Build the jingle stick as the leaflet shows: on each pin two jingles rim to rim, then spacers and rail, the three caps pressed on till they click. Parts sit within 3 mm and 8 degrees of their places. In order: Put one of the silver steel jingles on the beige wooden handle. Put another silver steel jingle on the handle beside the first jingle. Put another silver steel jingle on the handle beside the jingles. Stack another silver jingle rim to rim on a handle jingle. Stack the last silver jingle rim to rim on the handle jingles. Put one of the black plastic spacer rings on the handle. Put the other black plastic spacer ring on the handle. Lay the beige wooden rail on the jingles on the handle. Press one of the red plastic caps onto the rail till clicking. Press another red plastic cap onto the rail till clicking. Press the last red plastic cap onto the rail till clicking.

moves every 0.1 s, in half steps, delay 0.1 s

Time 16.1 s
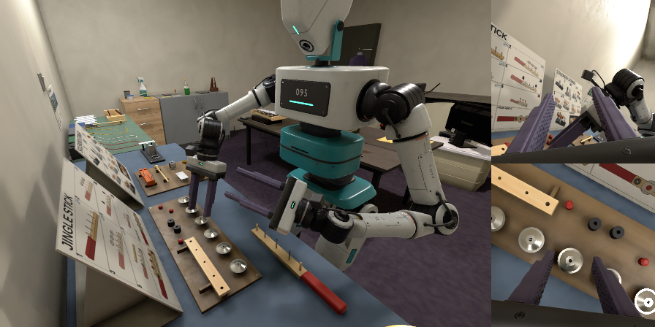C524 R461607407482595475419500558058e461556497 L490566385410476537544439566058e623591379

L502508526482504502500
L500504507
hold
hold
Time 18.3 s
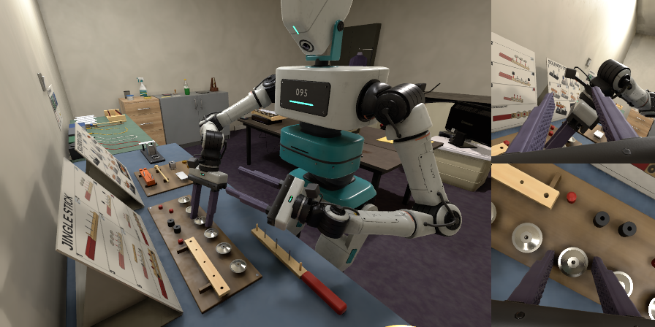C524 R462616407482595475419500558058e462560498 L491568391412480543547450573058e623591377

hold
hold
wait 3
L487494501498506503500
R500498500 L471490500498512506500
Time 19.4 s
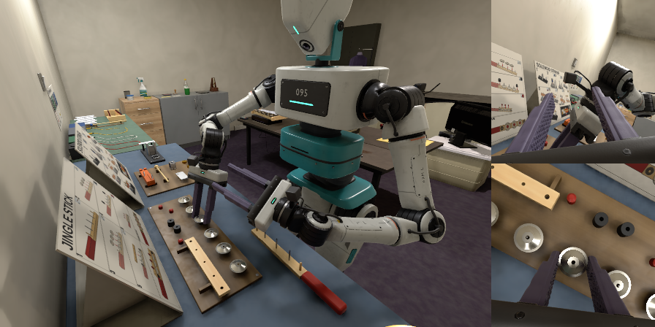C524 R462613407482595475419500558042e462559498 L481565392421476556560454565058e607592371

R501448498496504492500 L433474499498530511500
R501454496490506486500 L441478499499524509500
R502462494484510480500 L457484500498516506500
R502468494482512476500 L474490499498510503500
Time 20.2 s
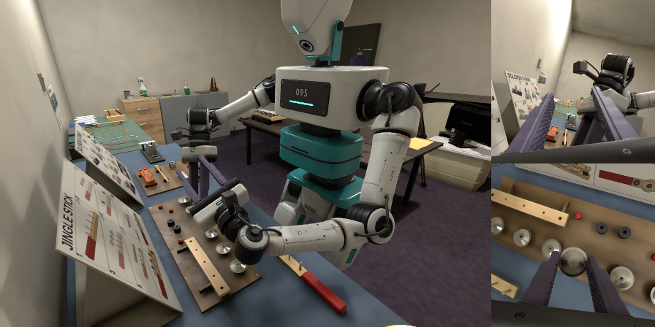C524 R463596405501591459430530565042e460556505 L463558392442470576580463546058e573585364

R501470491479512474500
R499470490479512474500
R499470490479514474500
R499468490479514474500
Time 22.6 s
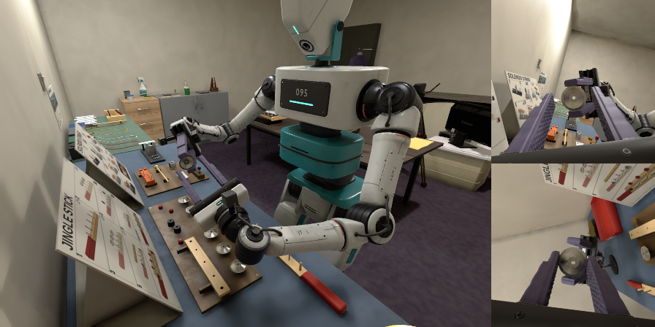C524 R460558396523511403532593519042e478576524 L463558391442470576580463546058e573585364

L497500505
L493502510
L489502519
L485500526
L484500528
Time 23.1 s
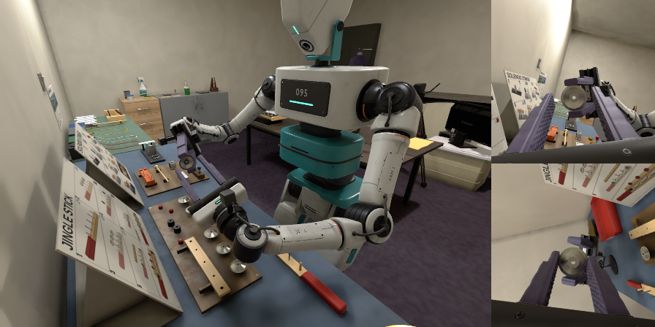C524 R460558396523511403532593519042e478576524 L462558394442469576580463546058e572585365

L486502524498500499500
L489502517
L493500510
hold
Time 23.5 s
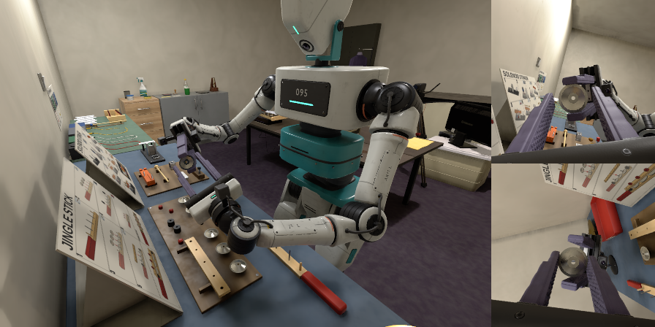C524 R460558396523511403532593519042e478576524 L459558399442470576580463546058e570585367

hold
L500500500500500500476
hold
hold
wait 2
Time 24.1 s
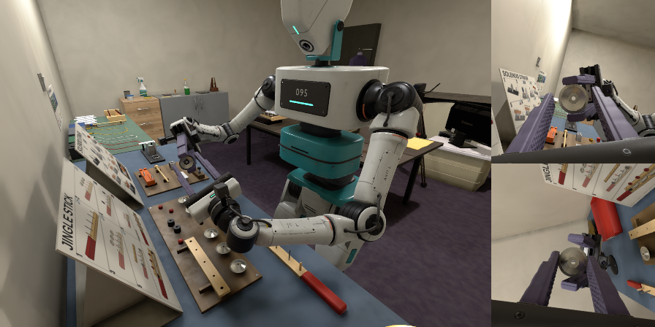C524 R460558396523511403532593519042e478576524 L458558399442470576580463546048e570585367

hold
R500500500500500500516
hold
hold
hold
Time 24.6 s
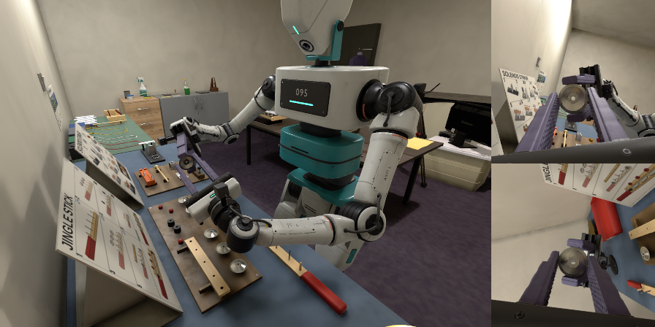C524 R460558396523511403532593519054e478576524 L458558399442470576580463546044e570585367

hold
hold
R493500514 L510500485
R486504529502500501500 L522504471497500498500
R487516530508496510500 L534516470488500492500
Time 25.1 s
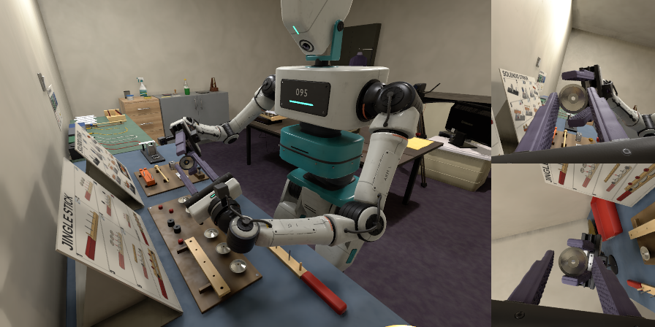C524 R459558398523511403532593519058e478575525 L459558398442470576580463546044e570585367

R493528522516492520500 L543528476477500487500
R496536517520488523500 L548536479471500483500
R499538516524488526500 L551538481469500482500
R499540516523488527500 L553540482469500482500
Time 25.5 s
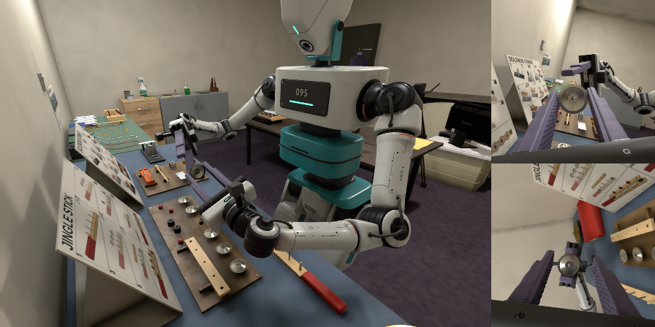C524 R457564403526524406520594529058e475571528 L468563392440487579576463553044e580583358

R499540516523488527500 L553540482469500482500e554476459
R499540516524488526500 L552542480468500479500e550472461
R499538516523488527500 L552542480468500479500
R497538515523488527500 L554540481467500481500
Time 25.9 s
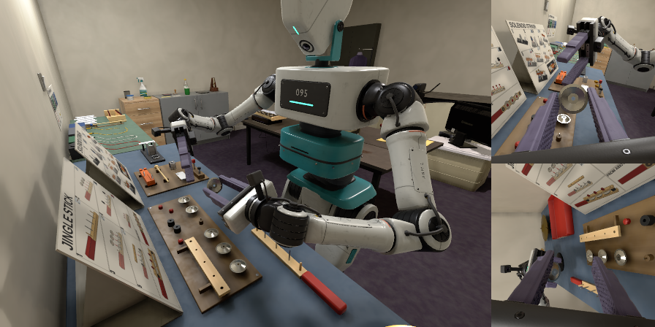C524 R457572406527545415498589546058e471566528 L479572388439515578571466562044e593578349

R496540517524488526500 L555538479467500481500
R496538517524488526500 L553540478467500481500
R496538517523486527500 L553540478470500480500
R496538517523486527500 L554538476470500480500
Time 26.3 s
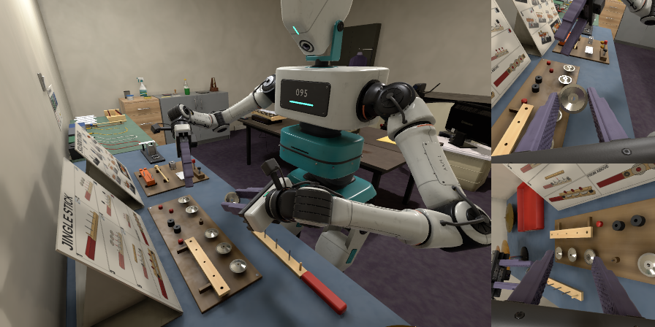C524 R456581410523564427476577559058e467561526 L491581384443542570565472570044e603569341

R496536517523488527500 L554538476467500481500
R495536518523488527500 L554538476467500481500
R493536517523488527500 L557538476468500479500
R493536517523488527500 L557538476468500479500
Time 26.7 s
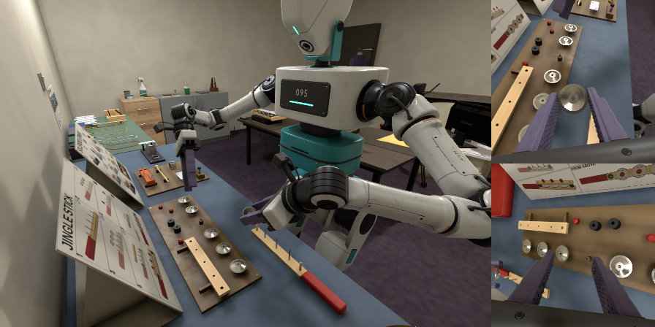C524 R455589414515579441455559567058e464558523 L503590378450566557561480577044e610560337

R493534517523488527500 L556536475467500481500
R493534517524488526500 L556536475468500479500
R493534517524488526500 L556536475468500479500
R493534517523488527500 L553532475472500481500
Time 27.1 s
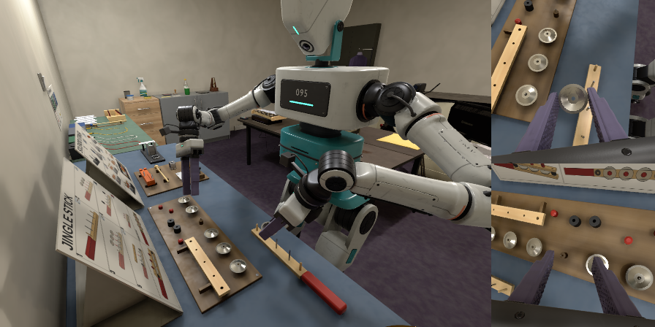C524 R454597417502590456439536571058e462557518 L515598373461584538559490580044e614554334

R493532517521488526500 L548528479475498483500
R493530517520490523500 L534520485482498488500
R493526514519490522500 L519512489488500492500
R495520511513492516500 L511506495493500496500
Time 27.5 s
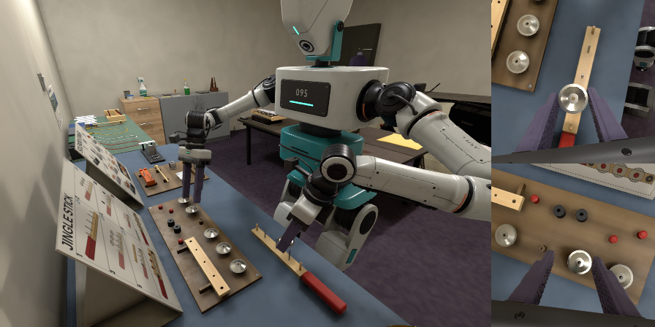C524 R452604421487595471428511569058e461556514 L525604368472594521557499582044e616552333

R497512508508496510500
hold
R500502500502500501500
hold
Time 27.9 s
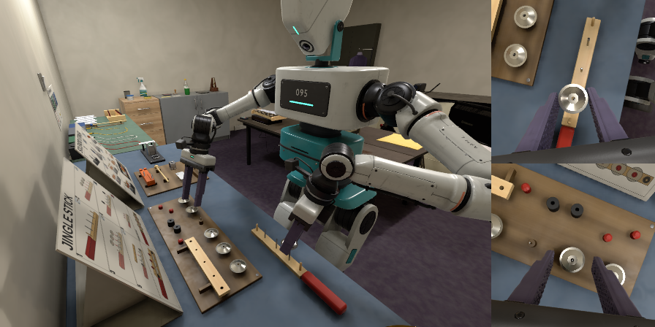C524 R451607423480595477425500566058e461556512 L527605368473595518557500582044e615552333

hold
R500504500 L500504500
R500510500 L501510498
R500520500 L504516498
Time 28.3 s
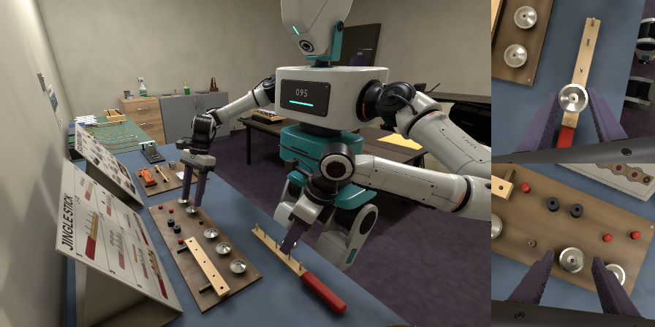C524 R451607423480595477425500566058e461557512 L526605368473595518557500582044e616552333

R500528500 L504518498
R501530498 L503520499
R500526500 L501520498
R500518500 L500522500
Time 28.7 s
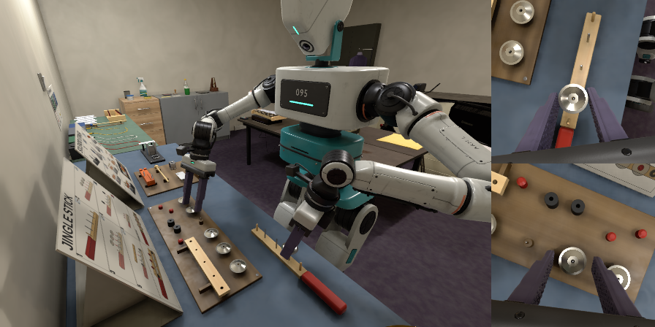C524 R451613423480595478425500566058e462559512 L527609367473595518557500582044e617552334

R500512500500500500475 L500526500
L500528500
L500524500
L500518500
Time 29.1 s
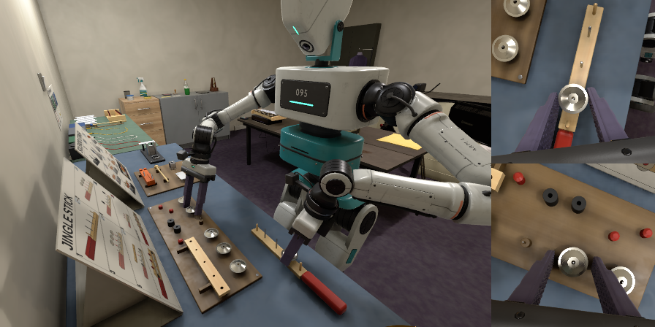C524 R451616423480595478425500566048e463560512 L527614367474595518557500582044e617554335

L500512500
L500506500
hold
hold
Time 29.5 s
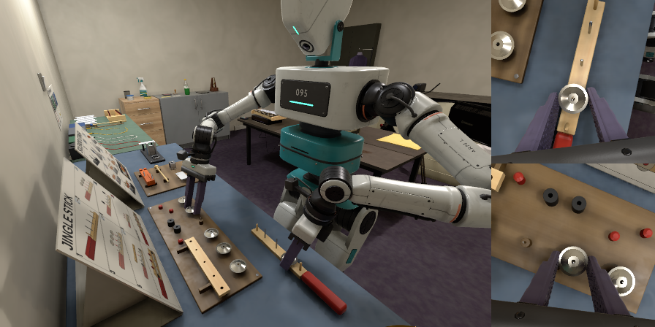C524 R451616423480595478425500566042e463560512 L527617367473595518557500582044e618555335

R500488500 L500500500500502500512
R500474500 L500498500
R500458500 L500490500500500500500
R501446498498502496500 L499478502
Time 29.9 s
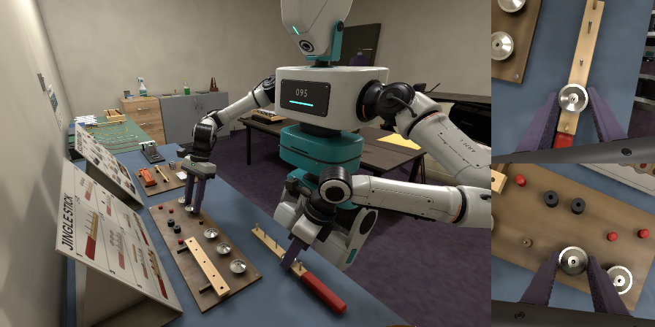C524 R451613423480595478425500566042e462559512 L527617367474595519558500582044e618555335

R503446492492504490500 L499460502
R505454489488506485500 L497446501502500501500
R508462484483510479500 L491442503507500504500
R509468479478512476500 L480448508513500506500
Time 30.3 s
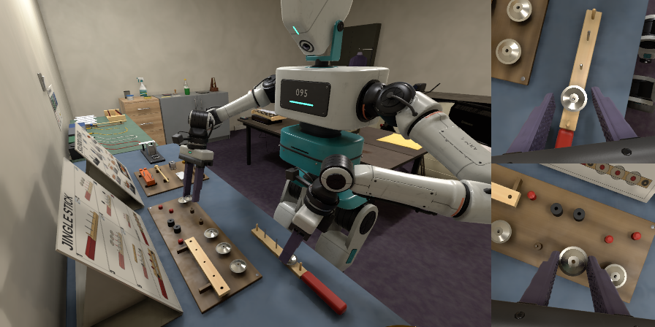C524 R452602421485595473427508568042e461555512 L527609367473594519557500582056e617552334

R509470479477512473500 L466458515519500511500
R510468478477512473500 L455464520526502515503
R510468478477512473500 L448466523528502519500
R509468479477512473500 L446466524530500520500
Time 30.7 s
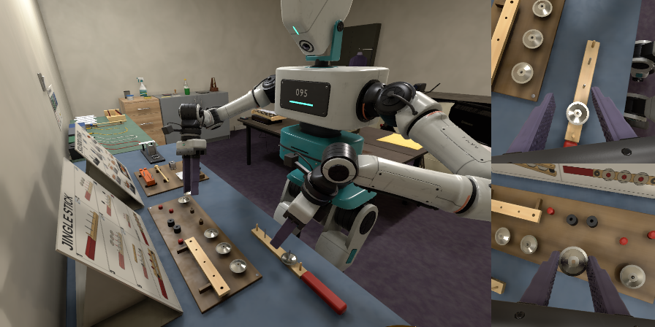C524 R454595417501591458438533571042e461556516 L520599371466589532558493581056e615552333

R509468479477512473500 L446466524533500519500
R508468477477512473500 L447466522533500519500
R508468477477512473500 L448466520530500520500
R507466478476512474500 L448466520530500520500
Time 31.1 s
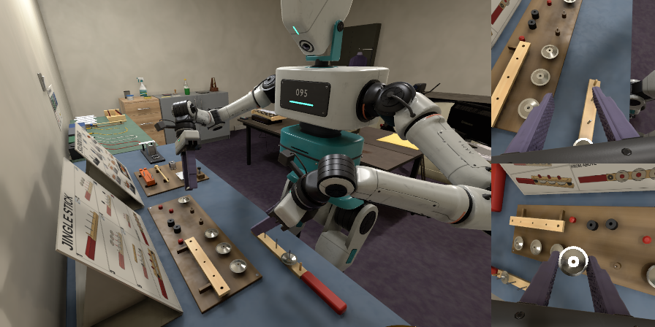C524 R456588412514581443454556568042e463558519 L508591376455573551560483578059e613556335

R506464480476512474500 L447464522530502520500
R506464480477512473500 L448464520530502520500
R504464479477512473500 L448464520531500518500
R507464478476512472500 L449464519531500518500
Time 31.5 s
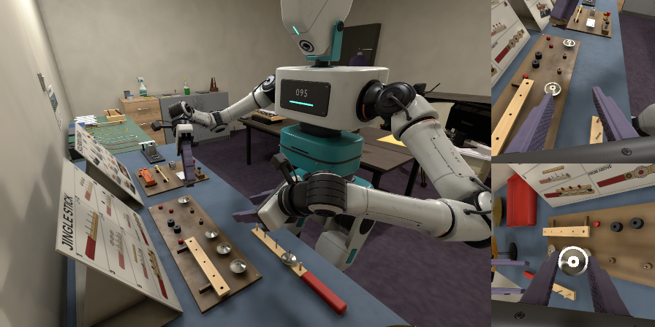C524 R458580408523566428473575560042e466561522 L497584380446552566564475572059e607564338

R506464480476514472500 L449464519530500520500
R504464479477514473500 L449462519530500520500
R504464479477512473500 L449462519531500518500
R505464482477512473500 L450462517531500518500
